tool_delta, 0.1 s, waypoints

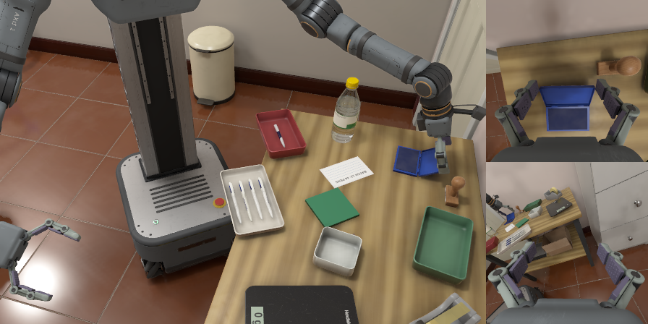R -344 718 444, 93 28 -24, -34 40 -85, 106. L 509 769 791, 38 91 -15, -36 0 -93, 100. Camera 1435, -1 70 71, 100 1 0

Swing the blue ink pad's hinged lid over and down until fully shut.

R500500500500500500500 L487500475500514500499
